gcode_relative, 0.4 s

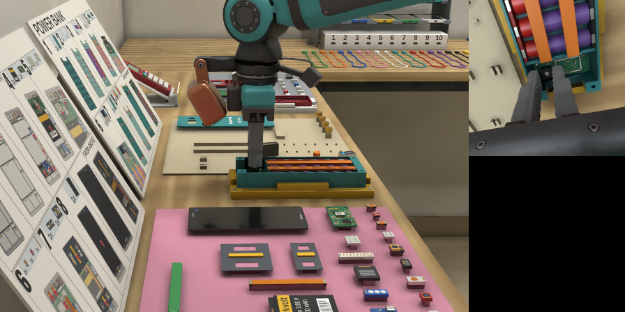R 771 -206 866, 0 0 -100, -23 97 0, 15. Camera 605 818 1208, 18 -93 -31, -98 -19 1

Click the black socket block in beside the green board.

G91 G1 X0.2 Y-47.5 Z36.4 A0.0 B0.0 C5.0 S23.7
